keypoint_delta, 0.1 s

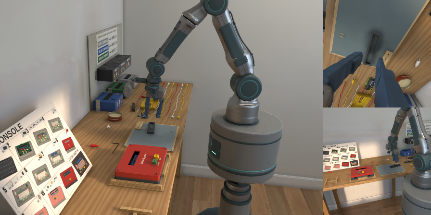R -43 583 1466, -11 99 13, -99 -11 -1, 38. Base. Camera 660, 1 35 94, 100 -4 0

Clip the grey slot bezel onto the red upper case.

R499501489502493536502493538 B500500500
